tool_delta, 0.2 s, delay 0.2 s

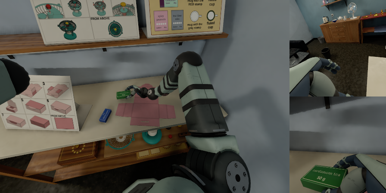R -119 508 517, -83 55 -7, -13 -8 99, 47, tips 13 8 105, 20 67 105, 6 67 105, -9 36 47. L -461 267 144, -43 85 32, 53 -5 85, 63, tips 13 -3 105, 20 -78 105, 5 -79 105, -9 -34 55. Base. Head -34 46. Camera 1345, 0 72 70, 100 0 0

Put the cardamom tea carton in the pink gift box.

R452443422491499507485t503518498i499490499m500491498r500501500 L444581548484503530502t500502499i500500500m500501500r500500500 B500500500
